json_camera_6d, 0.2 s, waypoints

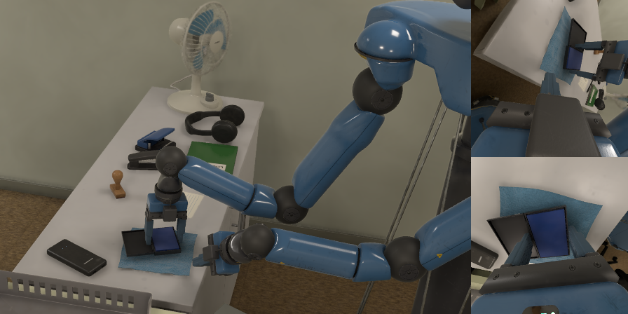R -184 207 1766, -13 88 47, 95 -2 30, 71. L -86 252 1649, -60 31 74, -10 -94 32, 0. Camera 1068, 7 -88 -48
{"right": {"position": [-0.184, 0.207, 1.766], "rotation": [-0.268, -0.482, 0.834, 0.955, -0.019, 0.296], "gripper": 0.071}, "left": {"position": [-0.086, 0.252, 1.649], "rotation": [-0.793, -0.117, -0.598, -0.099, -0.944, 0.316], "gripper": 0.000}}

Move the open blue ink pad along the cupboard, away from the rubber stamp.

{"right": {"position": [-0.167, 0.243, 1.719], "rotation": [-0.253, -0.477, 0.842, 0.960, -0.016, 0.279], "gripper": 0.067}, "left": {"position": [-0.086, 0.253, 1.649], "rotation": [-0.793, -0.117, -0.598, -0.099, -0.944, 0.316], "gripper": 0.000}}
